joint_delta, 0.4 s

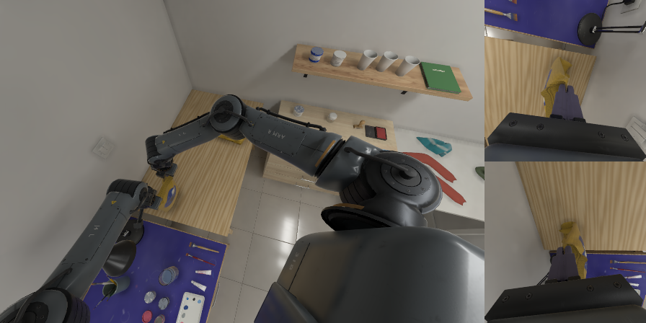R joints 81 9 -118 55 -44 -1 33, 661 -80 365, 32 11 -94, -89 -31 -34, 3. L joints 82 2 -118 60 -58 -13 80, 612 61 365, 32 11 -94, 89 31 34, 3. Torso joints 771. Base. Head -56 65. Camera 194 -50 1103, 24 -35 -90, -83 -56 0

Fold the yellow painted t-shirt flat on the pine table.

R458526490545502471507499 L447485491507514493524499
